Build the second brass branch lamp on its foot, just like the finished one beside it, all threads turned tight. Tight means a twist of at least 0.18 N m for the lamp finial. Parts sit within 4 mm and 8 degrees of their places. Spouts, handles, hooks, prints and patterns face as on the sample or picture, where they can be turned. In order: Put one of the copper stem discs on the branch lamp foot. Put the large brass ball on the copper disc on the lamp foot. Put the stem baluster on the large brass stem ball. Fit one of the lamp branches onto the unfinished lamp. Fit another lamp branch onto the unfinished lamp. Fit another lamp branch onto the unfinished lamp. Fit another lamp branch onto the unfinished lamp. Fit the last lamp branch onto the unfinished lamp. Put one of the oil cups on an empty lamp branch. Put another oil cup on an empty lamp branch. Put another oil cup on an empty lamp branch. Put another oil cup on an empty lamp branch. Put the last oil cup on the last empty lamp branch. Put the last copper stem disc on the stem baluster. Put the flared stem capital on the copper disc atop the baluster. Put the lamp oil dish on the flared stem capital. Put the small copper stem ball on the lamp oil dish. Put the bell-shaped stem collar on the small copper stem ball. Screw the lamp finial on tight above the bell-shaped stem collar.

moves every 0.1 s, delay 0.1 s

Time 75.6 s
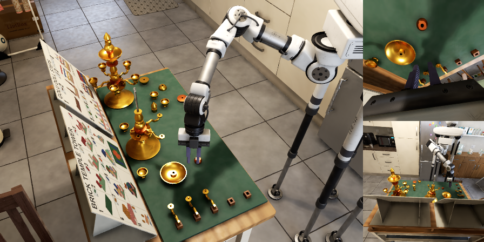C544 R501731438497596471600501494023e539639529

B539498500
B525499500
hold
hold
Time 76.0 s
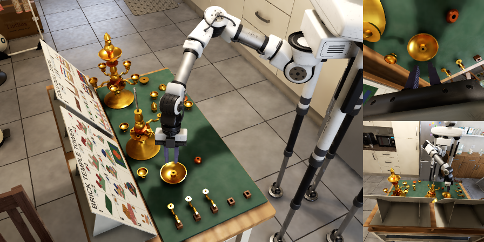C544 R486731439498596471600501494023e527639530

hold
hold
hold
hold
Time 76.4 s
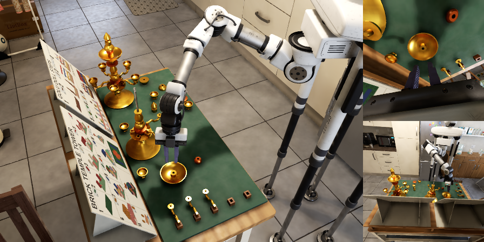C544 R487731439497596471600501494023e528639530

hold
R507501494500497500504
R514504487500494500500
R524507478499491500500
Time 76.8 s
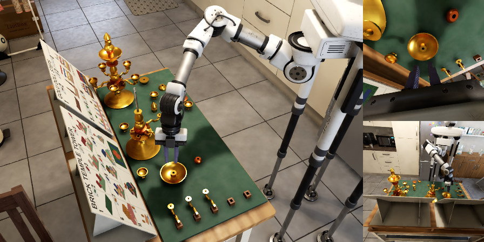C544 R488731438498596471600501496023e528639529

R531508472499488500500
R535509468499486500500
R537509466500485500500
R538510465500485500500
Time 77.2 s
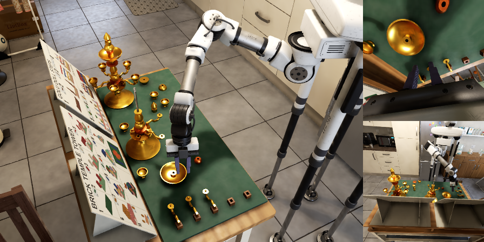C544 R502735426504595470599501515027e525641520

R538509466499485499500
R536509468499486499500
R533508471499487500500
R525506478499490500500
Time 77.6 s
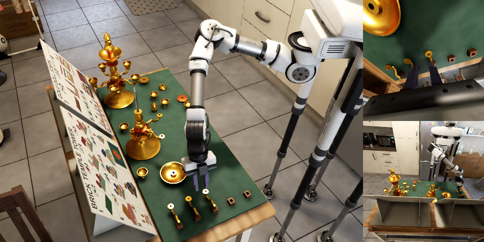C544 R518739411510595471593501536027e522644508

R516504486500493500500
R507502493
hold
R500500500
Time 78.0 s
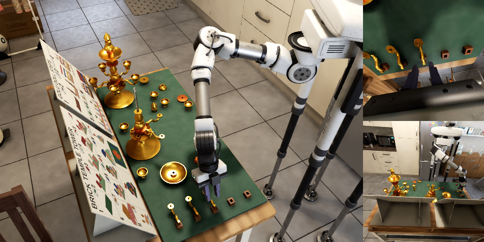C544 R524740406513595472590501544027e522646504

hold
R500501500
R500506500
R500512500499500500500
R500517500499501500500
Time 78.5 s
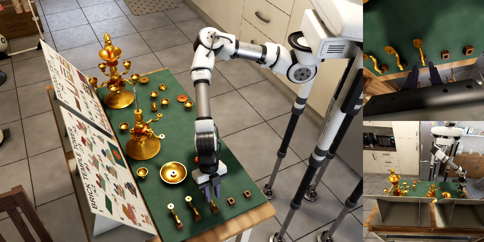C544 R524742406513595472590501544027e522646504

R500518500
R500516500
R500511499500500500473
R500507500
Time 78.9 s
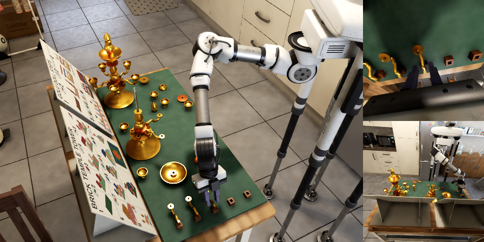C544 R524749406513595471590501543027e521650503

hold
hold
R500500500
hold
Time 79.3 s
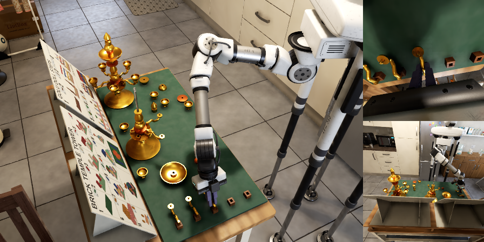C544 R524750406513595471590501543009e520651503

hold
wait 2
R500491500
R500481500
R498472502500498500500
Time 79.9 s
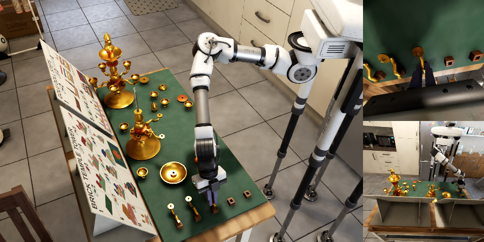C544 R524748406513595471590501543009e521650503

R495469505500494500500
R489477509500488500500
R484487513500483500500
R482493514500481500500
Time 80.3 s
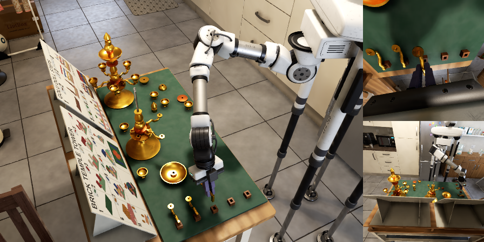C544 R520737410517595474582501557009e521648509

R482494515501481500500
R482494515501481500500
R482493515500480500500
R482494515500480501500
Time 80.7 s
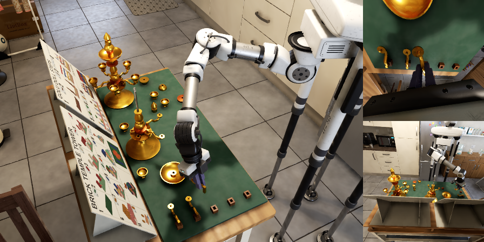C544 R513734415523595479566501575009e520651511

R482494516500480501500
R482494515501481501500
R482494516501481501500
R482494515500480501500
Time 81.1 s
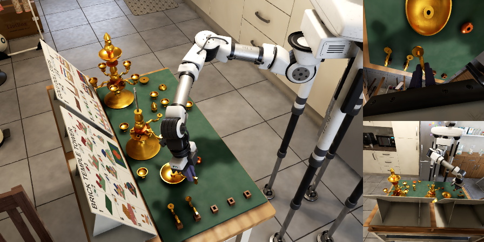C544 R505732422527596487541501591009e520654513

R481494515500480500500
R481494515500481500500
R481494515500481501500
R481494516500480501500
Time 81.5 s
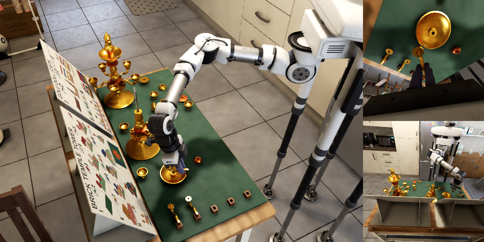C544 R496729429529596496510501599009e520656511

R481494516501480501500
R481494515501481501500
R481493515500481501500
R481493516500480501500
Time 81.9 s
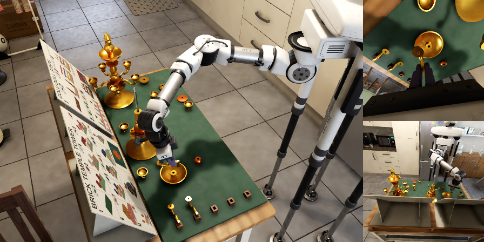C544 R489727435528596504485500599009e519656509

R481494516500480501500
R481494515500481500500
R480494515500481500500
R480494515500480501500
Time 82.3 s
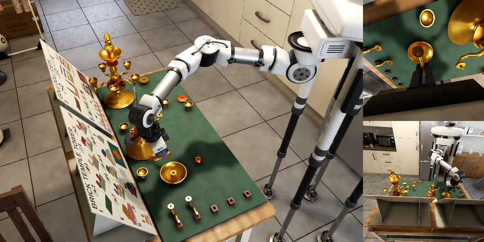C544 R480724442525596511457500590009e519656508

R480494515500480501500
R480493515500481501500
R480494515500481501500
R480494515499480501500
